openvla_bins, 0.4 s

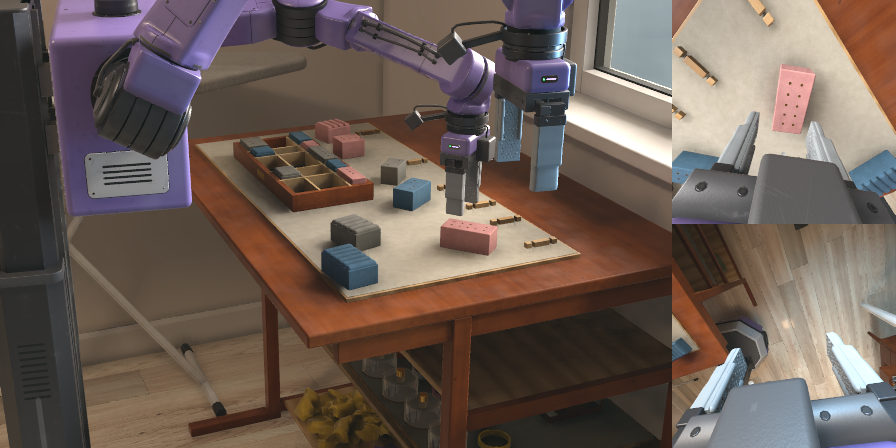R 209 -66 1127, 1 93 37, 22 36 -91, 94. L 209 -38 1679, 0 93 37, -48 33 -82, 56. Base. Camera 679, -1 -93 -37

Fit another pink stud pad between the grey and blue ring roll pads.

128 128 128 128 128 128 255 132 133 124 128 126 128 152 128 128 128
